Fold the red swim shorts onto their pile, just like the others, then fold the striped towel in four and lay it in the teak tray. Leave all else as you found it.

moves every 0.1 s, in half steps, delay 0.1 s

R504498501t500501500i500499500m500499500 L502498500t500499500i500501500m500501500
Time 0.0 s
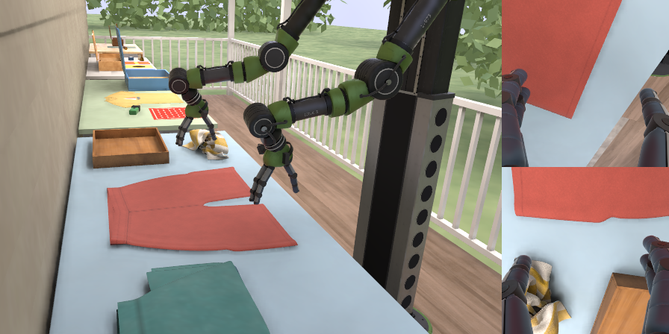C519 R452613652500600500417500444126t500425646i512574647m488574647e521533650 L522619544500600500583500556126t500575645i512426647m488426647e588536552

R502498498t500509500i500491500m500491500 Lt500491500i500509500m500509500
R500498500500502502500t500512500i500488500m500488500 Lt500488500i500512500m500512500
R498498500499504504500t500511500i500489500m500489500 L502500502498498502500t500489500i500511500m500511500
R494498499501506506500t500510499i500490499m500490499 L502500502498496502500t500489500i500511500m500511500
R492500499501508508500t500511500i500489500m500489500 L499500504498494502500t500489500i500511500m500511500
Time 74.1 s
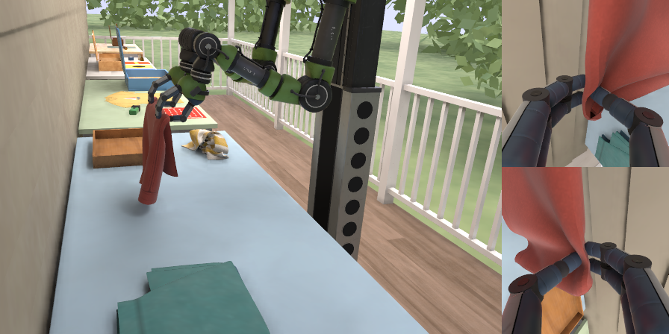C519 R422568607426562475441422481002t500488642i512507646m488507647e510551676 L437568559426562475559578520001t500513642i512495646m488494647e548553584

R456480439502498496500 L458482439502500496500
R456486439502498496500 L456486439501500494500
R454490439501498494500 L456490439501498494500
R452492439501498494500 L454492439501498492500
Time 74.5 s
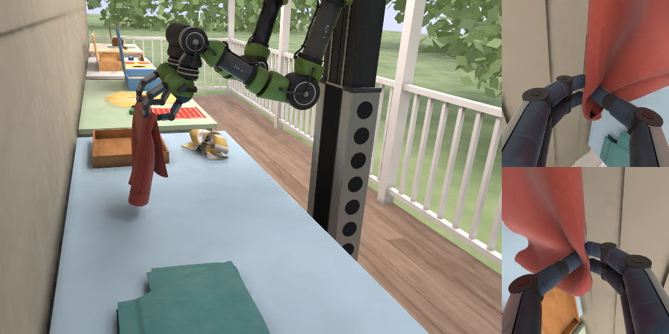C519 R414565597427564476439423479002t500488642i512507646m488507647e501547666 L430566549428565476561576520001t500513642i512495646m488494647e538550580

R452492439503498492500 L455492441501498492500
R451494442503498492500 L453494441503498492500
R451494442503498492500 L453494441503498492500
R451496444503498492500 L453494443503498492500
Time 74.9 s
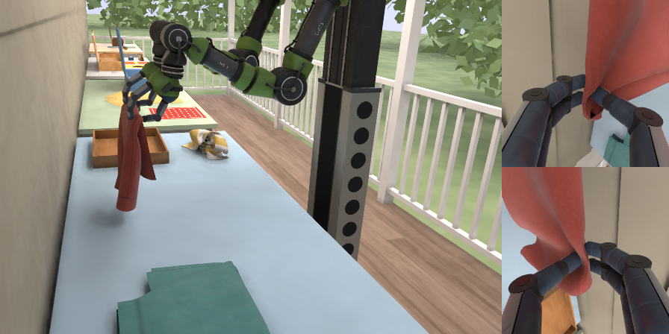C519 R407565587431568476436427478002t500488642i512507646m488507647e493541657 L422565540431568476565573522001t500513642i512495646m488494647e527546575

R451494446503498492500 L455494445503498492500
R453494447503498492500 L457496447501498492500
R456494453501498492500 L460496453501498492500
R461496458501500494500 L465496458501500494500
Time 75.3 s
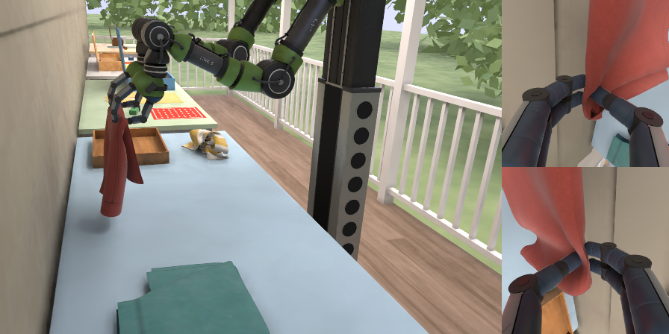C519 R399565578434572477433430476002t500488642i512507646m488507647e484533648 L415565531434572477568570524001t500513642i512495646m488494647e517541570

R468496466501500494500 L472496465501500494500
R475496473 L477496473502500496500
R481496480 L484496482
R488496487500498498500 L488494487
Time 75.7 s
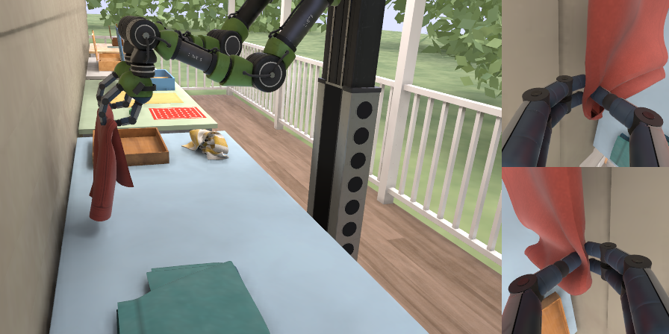C519 R393565572437574478430433475002t500488642i512507646m488507647e477524642 L410565525437574477570567525001t500513643i512495646m488494647e511536566

hold
R498496500 L498496498
hold
hold
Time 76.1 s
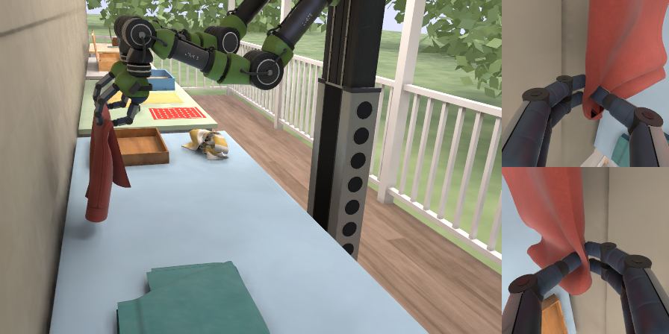C519 R392565570437575477430433475002t500488642i512506646m488507647e475521640 L408565523437574477570567525001t500513643i512495646m488494647e509534564

hold
L502496504500500498500
hold
R503496506
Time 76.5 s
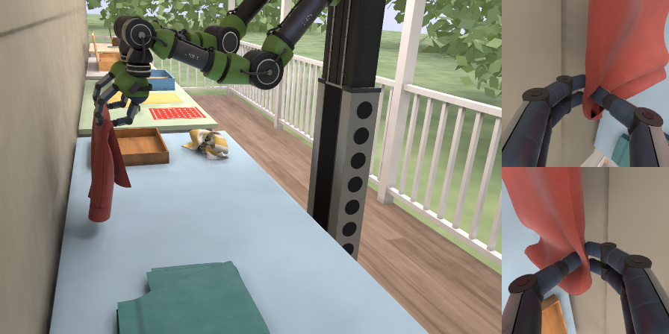C519 R392565570437575477430433475002t500488642i512506646m488507647e475521640 L408565523437575477570567525001t500513643i512495646m488494647e508534564

R503496508 L502498504500500500500
hold
hold
hold
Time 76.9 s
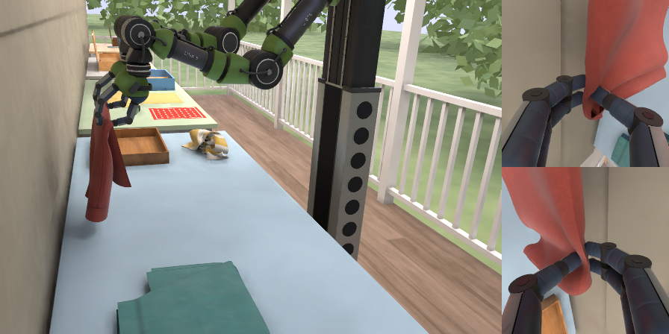C519 R392565571437574477430433475002t500488642i512507646m488507647e475521640 L408565523438575478571566525001t500513643i512495646m488494647e508534564

hold
hold
hold
B500503500
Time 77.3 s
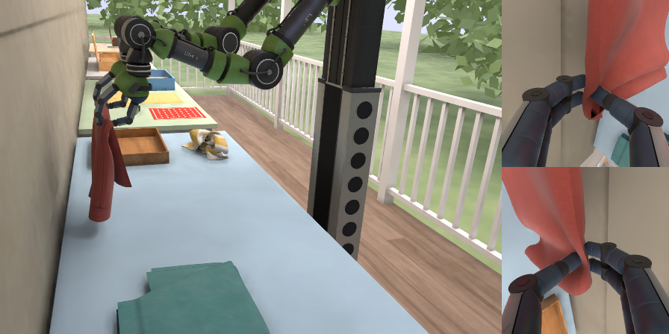C519 R392565571437575477430433475002t500488642i512507646m488507647e475522640 L408565523437575478570566525001t500513643i512495646m488494647e508534564

B500508500
B500515499
B500522499
B500530499
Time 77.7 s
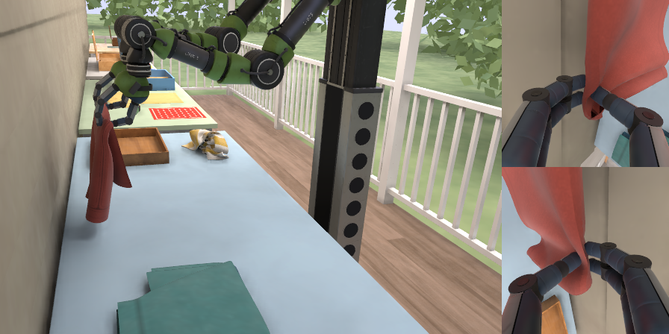C519 R393565568437575477430433475002t500488642i512507646m488507647e476522638 L409565521438575477571566525001t500513643i512495646m488494647e509534562

L505498493 B500537499
B501542499
B501547499
B501552499
